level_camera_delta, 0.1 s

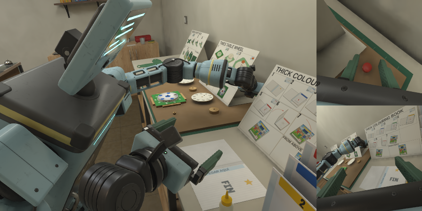R 47 259 381, 64 14 75, 69 33 -65, 110. L 456 451 992, 57 66 49, 66 -1 -75, 44. Base. Camera 520, -4 42 91, 100 9 0

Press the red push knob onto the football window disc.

R500500500 L502516499
